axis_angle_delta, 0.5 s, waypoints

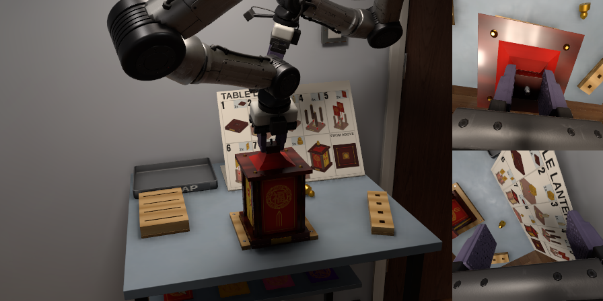R 364 -240 369, 34 -3 -94, 32 -94 14, 94. L 269 37 229, 19 -25 -95, -80 -60 0, 32. Base. Camera -89 939 593, 43 -82 -36, -89 -44 -6

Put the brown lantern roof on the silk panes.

right position: 0.0 0.0 0.0
left position: 0.0 0.0 -0.2; rotation: 0.75 0.64 -0.17 0.3; gripper: 4.8
base: 0.0 0.0 0.0
